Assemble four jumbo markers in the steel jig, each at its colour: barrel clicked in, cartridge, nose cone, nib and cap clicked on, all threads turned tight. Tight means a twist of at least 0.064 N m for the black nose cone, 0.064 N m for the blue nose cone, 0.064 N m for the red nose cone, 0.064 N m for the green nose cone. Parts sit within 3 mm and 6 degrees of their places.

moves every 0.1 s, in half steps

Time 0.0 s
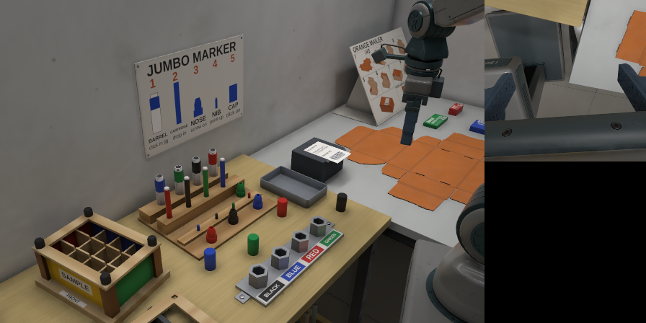C529 R589603463500600499541500591110e612510385

R500500500500500500460
R472502506500502500460
R431504517500504502460
R398508528500506502468
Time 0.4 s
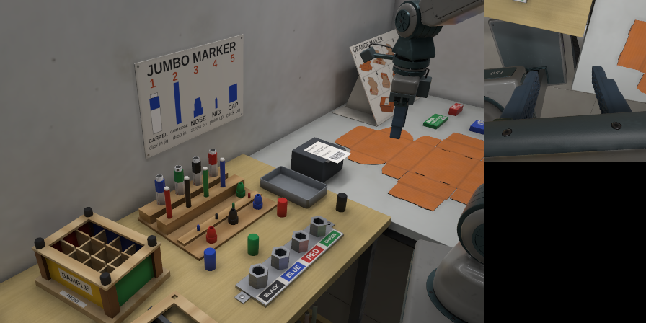C529 R583603464500600500542501591055e609509388

R388514531502508502500
R388518529502508504500
R390520527502508504500
R390520529500508504500
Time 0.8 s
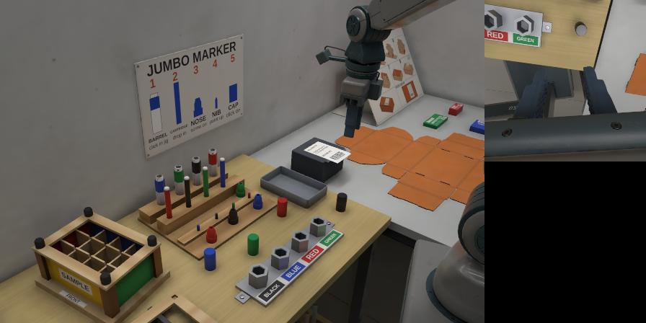C529 R561606470498600501547500588038e594510397

R390522529500508504500
R390522529502508504500
R390522529502508504500
R390522529502508504500
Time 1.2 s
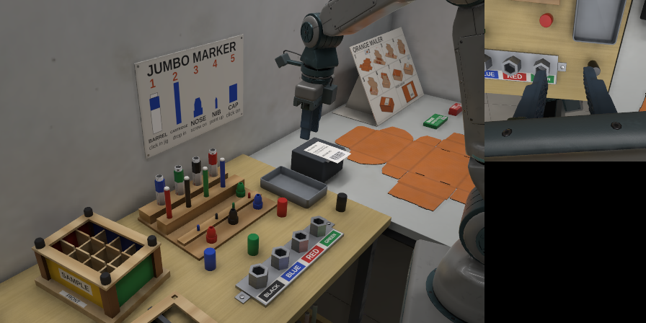C529 R535611477496600502553501585038e578514406

R392524529502508504500
R392526529502508502500
R392526529502508502500
R392526529502508504500
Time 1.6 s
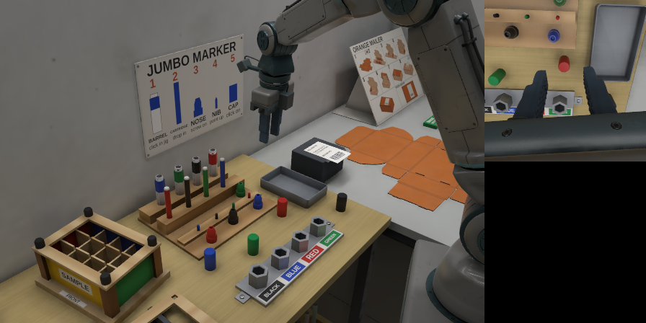C529 R516616482496600503557500582038e562521413

R394526528502508504500
R394526528502508504500
R394530528502508504500
R394532528502508504500
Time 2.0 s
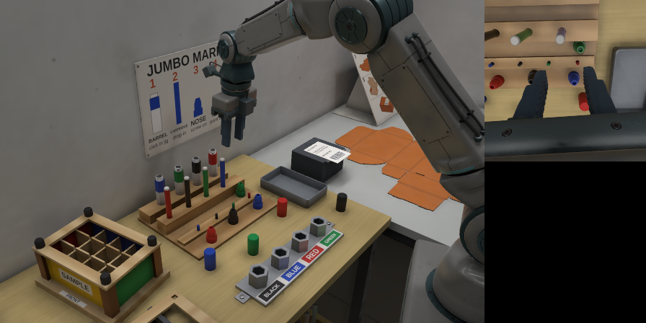C529 R491622489494600505562500578038e547533420

R396534528502508504500e430576530
R406536526502508502500
R421538520502506502500
R449528514
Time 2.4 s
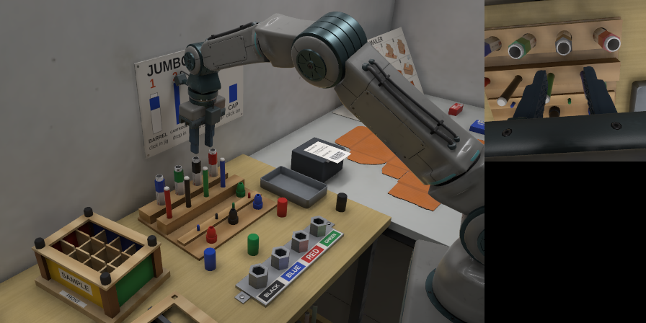C529 R473630494493600506566500575038e535548426

R479514508500502502500
hold
hold
hold
R500500500
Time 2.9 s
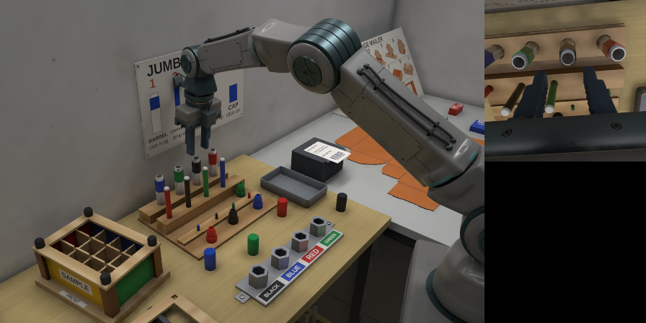C529 R472631495493600506566500575038e533551427

R498506502
R493528513
R487554519
R491576517
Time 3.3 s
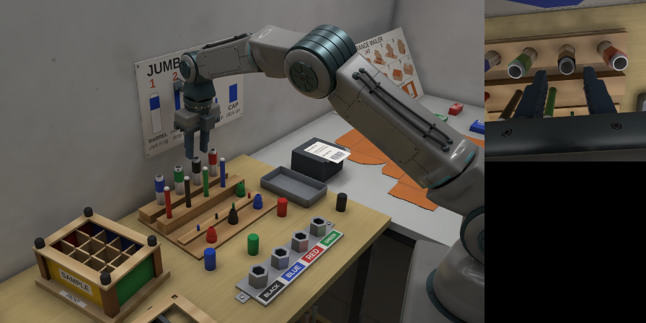C529 R471634496493600506566500575038e531555430

R496576506
R500552500
R500522500
R500504500
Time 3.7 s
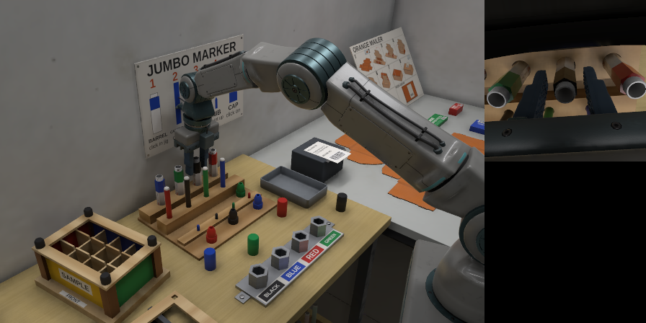C529 R470647498493600506566500575038e529560432

hold
R500500500500500500462
R500500500
hold
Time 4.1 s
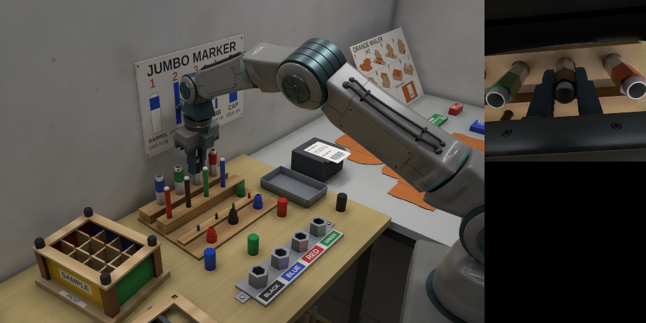C529 R470647498493600506566500575020e529560432

hold
hold
R500478500
R500444500
R502408498
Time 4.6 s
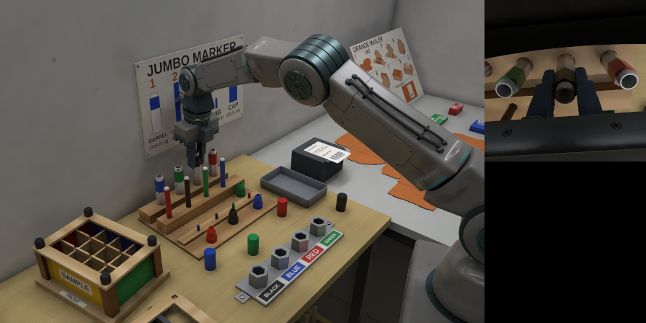C529 R470642498493600506566500575020e530558431

R504392496
R511394481
R519404458
R531422431
